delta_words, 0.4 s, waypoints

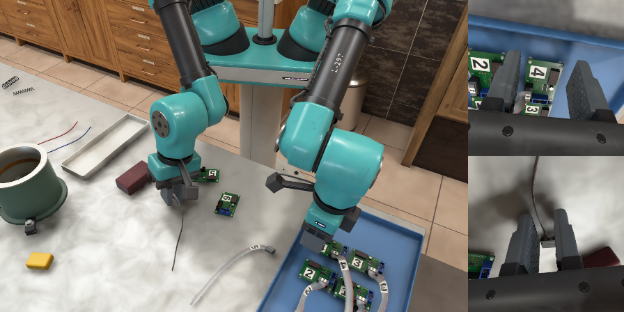R -136 577 496, -16 98 -12, -82 -20 -54, 18. L 150 553 382, -9 99 5, 51 1 86, 48. Camera 1395, -1 68 73, 100 1 0

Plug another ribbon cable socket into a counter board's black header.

R down 1 tipaway 0 close 11 L left 1 up 2 cw 1 open 6
